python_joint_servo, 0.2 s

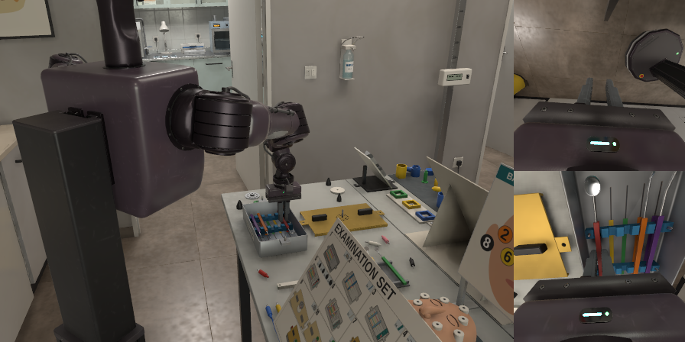R joints 77 -3 -116 37 -64 11 88, 584 -43 29, 0 1 -100, -73 68 1, 8. L joints 104 63 -119 101 -72 2 82, 458 346 163, 0 1 -100, -70 -71 -1, 24. Torso joints 859. Base. Camera -484 -684 709, 76 53 -38, 56 -83 -3
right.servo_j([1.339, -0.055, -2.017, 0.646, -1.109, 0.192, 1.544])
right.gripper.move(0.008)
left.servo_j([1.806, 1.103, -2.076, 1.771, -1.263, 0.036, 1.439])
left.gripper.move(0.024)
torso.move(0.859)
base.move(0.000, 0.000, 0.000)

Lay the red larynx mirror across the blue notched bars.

right.servo_j([1.339, -0.050, -2.016, 0.651, -1.105, 0.188, 1.545])
right.gripper.move(0.023)
left.servo_j([1.806, 1.102, -2.076, 1.770, -1.263, 0.036, 1.439])
